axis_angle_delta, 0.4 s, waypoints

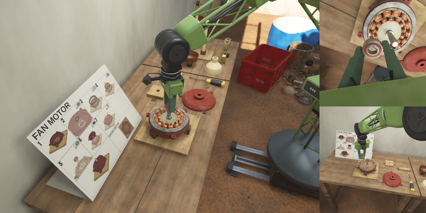R 1023 -11 176, 0 0 -100, -1 -100 0, 38. Base. Camera 1266 582 728, -25 -72 -65, -94 33 0

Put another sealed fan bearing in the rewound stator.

position: -1.9 -4.8 -0.9; rotation: -0.65 0.76 0.04 0.2; gripper: 2.8
base: 0.0 0.0 0.0
